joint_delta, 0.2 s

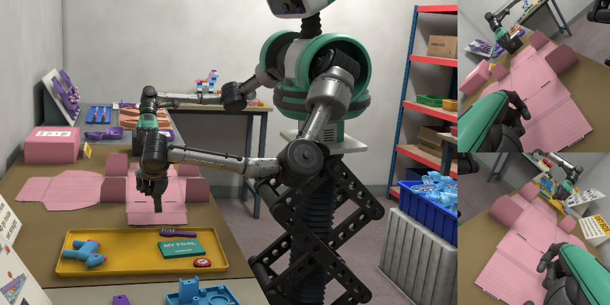R joints 39 46 -28 77 98 -85 -82, 491 -258 48, 0 16 -99, 0 99 16, 27, tips 16 18 107, 16 77 107, 7 43 74, -10 40 66, -21 39 59. L joints 34 36 -12 75 84 -96 -83, 490 268 49, -1 -16 -99, 0 99 -16, 28, tips 16 -17 107, 16 -77 107, 7 -44 74, -10 -40 66, -21 -39 60. Torso joints 257. Base. Camera 546 1434 495, -18 -95 -25, -98 17 6

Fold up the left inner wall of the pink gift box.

R497500500502497504500501t500500500i500500500m500500500r500500500l500500500 L498500500501498503499501t500500500i501500501m500500500r500500500l500500500 B500500500
